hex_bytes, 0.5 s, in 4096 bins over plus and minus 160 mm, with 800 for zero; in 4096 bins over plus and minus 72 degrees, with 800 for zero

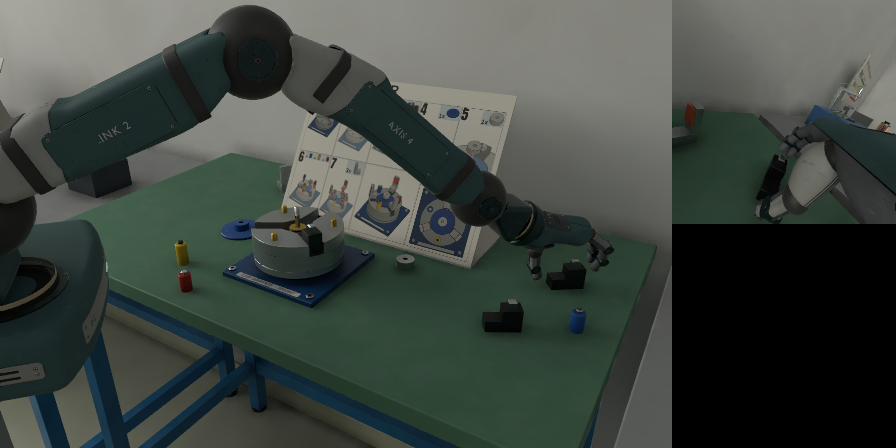R 350 466 794, 28 91 31, 96 -28 -6, 71, tips 15 1 124, 24 87 126, 6 87 126. Base. Camera 505, -1 43 90, 100 3 0

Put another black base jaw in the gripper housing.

83390969E9A77287E78A18088857FD8007927FA8007917F4800800800
